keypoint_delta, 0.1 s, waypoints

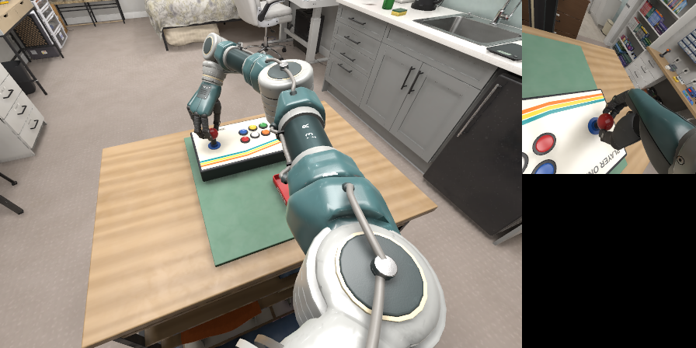R -150 439 577, -1 100 0, -47 -1 -88, 27, tips 15 26 124, 24 69 126, 6 67 125, -10 40 64, -21 39 58. Head -56 47. Camera 557, 0 74 68, 100 0 0

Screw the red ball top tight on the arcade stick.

R501501500508499474496500526t501513497i498490497m500494498r500500496l500500497 E501500
